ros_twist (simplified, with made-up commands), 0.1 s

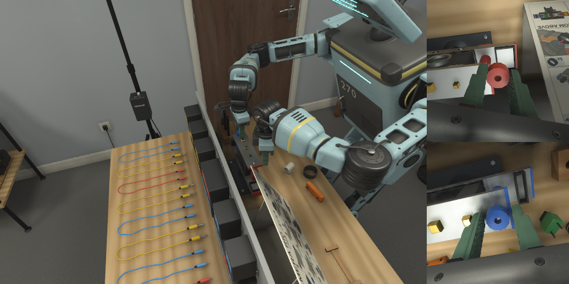R 535 -113 180, 1 0 -100, 0 -100 0, 37. L 506 88 209, 0 0 -100, 34 94 0, 27. Base. Camera 790 719 937, -12 -73 -68, -96 25 -9

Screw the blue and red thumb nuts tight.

right_twist: {linear: {x: 0.000, y: 0.000, z: 0.000}, angular: {x: 0.00, y: 0.00, z: 0.00}}
right_gripper: {position: 0.037}
left_twist: {linear: {x: 0.081, y: -0.083, z: -0.026}, angular: {x: -0.03, y: -0.01, z: 0.90}}
left_gripper: {position: 0.001}
cmd_vel: {linear: {x: 0.000, y: 0.000}, angular: {z: 0.00}}
